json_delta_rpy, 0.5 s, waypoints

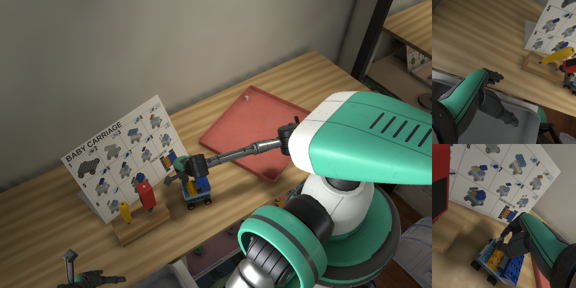R 512 83 106, 1 -1 -100, 98 -22 1, 3, tips 18 34 123, 16 59 125, 6 45 63, -10 43 56, -22 41 51. L 382 479 151, -20 -74 -64, -77 -29 57, 96, tips 15 12 123, 21 -106 124, 4 -106 125, -13 -107 122, -28 -104 102. Base. Camera -112 535 1225, 45 -45 -77, -71 -70 0

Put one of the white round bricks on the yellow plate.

{"right": {"position": {"x": -1.4, "y": -1.4, "z": -6.0}, "rotation": {"roll": -2.4, "pitch": -2.4, "yaw": 0.6}, "grip": 0.00, "thumb": {"thumb_x": -0.3, "thumb_y": 14.0, "thumb_z": -5.0}, "index": {"index_x": 3.0, "index_y": -16.3, "index_z": -5.7}, "middle": {"middle_x": 0.0, "middle_y": 0.1, "middle_z": 0.0}, "ring": {"ring_x": -0.1, "ring_y": 0.3, "ring_z": -0.2}, "little": {"little_x": 0.4, "little_y": 0.0, "little_z": 0.0}}, "left": {"position": {"x": -0.3, "y": -0.1, "z": -0.1}, "thumb": {"thumb_x": 0.0, "thumb_y": -0.1, "thumb_z": 0.0}, "index": {"index_x": 0.0, "index_y": 0.1, "index_z": 0.0}, "middle": {"middle_x": 0.0, "middle_y": 0.1, "middle_z": 0.0}}, "base": {"forward": 0.3, "left": 0.1, "turn_left": 0.0}}
